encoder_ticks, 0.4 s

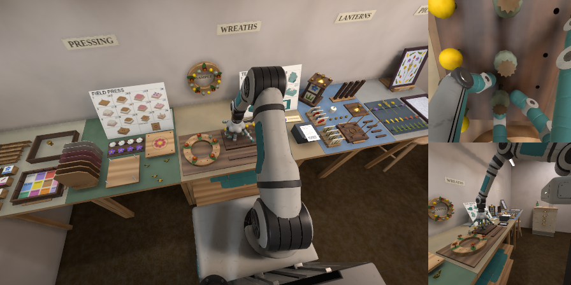R joints 7 60 88 0 32 -136, 630 -72 45, 0 0 -100, -63 77 0, 28, tips 0 -22 147, 110 -35 132, 13 18 147, -13 18 147, -113 -37 129. Torso joints 858. Base. Camera 13 173 942, 55 -10 -83, -19 -98 0
2130,2727,3052,2046,2411,496,28,0,-22,147,110,-35,132,13,18,147,-13,18,147,-113,-37,129,858,0,0,2048

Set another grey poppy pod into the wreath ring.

2130,2727,3052,2046,2411,496,13,0,-12,146,111,-36,131,8,11,146,-7,10,146,-111,-36,131,858,0,0,2048
